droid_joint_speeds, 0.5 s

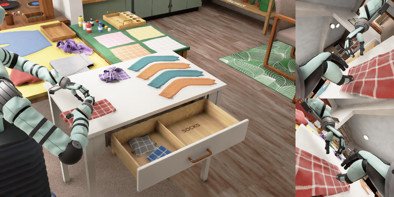R joints 34 49 -56 115 16 -22 48, 463 -42 913, 37 46 -81, 51 63 58, 24, tips 13 21 105, 18 58 106, 4 58 105. L joints 34 50 -55 115 19 -21 45, 463 46 912, 36 -46 -81, -51 63 -58, 24, tips 13 -21 105, 18 -57 105, 3 -58 105. Torso joints 288. Base. Camera -34 -1321 1853, 46 70 -55, 84 -54 2

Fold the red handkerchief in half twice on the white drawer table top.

[0.48, -0.05, -0.35, -0.37, 0.32, 0.03, -0.02, 0.70, 0.000, 0.000, 0.000, 0.000, 0.000, 0.000, 0.000, 0.000, 0.000, 0.48, -0.05, -0.36, -0.37, 0.32, 0.03, -0.01, 0.70, 0.000, 0.000, 0.000, 0.000, 0.000, 0.000, 0.000, 0.000, 0.000, 0.000, 0.000, 0.000, 0.000]
